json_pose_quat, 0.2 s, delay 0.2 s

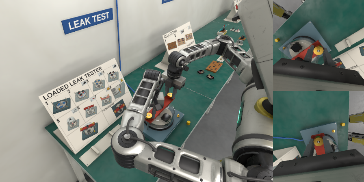R 393 -198 135, 0 0 -100, -99 15 0, 29. L 421 -9 135, 0 0 -100, 85 53 0, 31. Base. Camera 208 467 708, 39 -66 -64, -86 -52 1
{"right": {"position": [0.393, -0.198, 0.135], "rotation": [0.002, 0.651, -0.759, -0.001], "gripper": 0.029}, "left": {"position": [0.421, -0.009, 0.135], "rotation": [0.001, -0.483, -0.876, -0.001], "gripper": 0.031}, "base": [0.000, 0.000, 0.000]}

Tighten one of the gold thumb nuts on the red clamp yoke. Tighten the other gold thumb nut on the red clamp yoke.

{"right": {"position": [0.394, -0.197, 0.135], "gripper": 0.020}, "left": {"position": [0.420, -0.010, 0.135], "rotation": [0.002, -0.499, -0.867, 0.002], "gripper": 0.000}}
